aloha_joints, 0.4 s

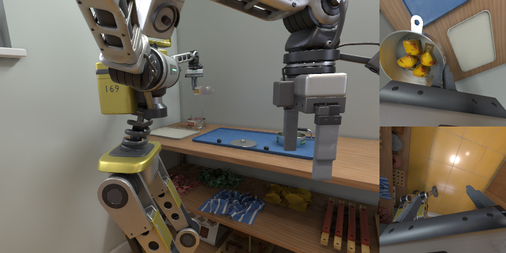R joints -16 117 8 107 112 -74 19, 376 -413 212, 0 0 -100, 0 -100 0, 110. L joints 63 115 -59 61 -82 101 -120, 121 727 277, 1 -1 -100, -94 -35 -1, 4. Torso joints 414. Base. Camera 239 -756 332, -10 97 -20, 99 10 -4
[1.103, 2.013, -1.023, 1.066, -1.439, 1.768, -2.089, 0.04, -0.279, 2.034, 0.135, 1.863, 1.962, -1.293, 0.334, 1.00, 0.414, 0.000, 0.000, 0.000]

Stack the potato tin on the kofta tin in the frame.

[1.081, 1.940, -1.061, 0.736, -1.478, 1.723, -2.114, 0.00, -0.280, 2.034, 0.135, 1.862, 1.961, -1.292, 0.333, 1.00, 0.414, 0.000, 0.000, 0.000]
